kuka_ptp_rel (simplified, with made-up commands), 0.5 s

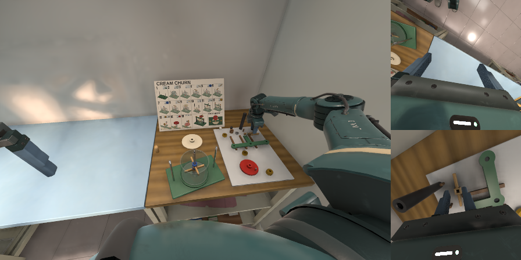R joints 80 61 -105 56 -96 65 116, 495 -594 905, 4 -25 -97, -90 41 -14, 29. L joints 113 57 -83 122 -65 105 -110, 338 214 1201, 0 0 -100, 0 100 0, 110. Torso joints 474. Base. Camera 106 -35 1410, 69 -31 -66, -42 -91 0

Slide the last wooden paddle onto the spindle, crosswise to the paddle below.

R: PTP_REL {A1 -2.72, A2 -1.61, A3 0.38, A4 -2.82, A5 1.26, A6 -2.28, A7 -0.42}
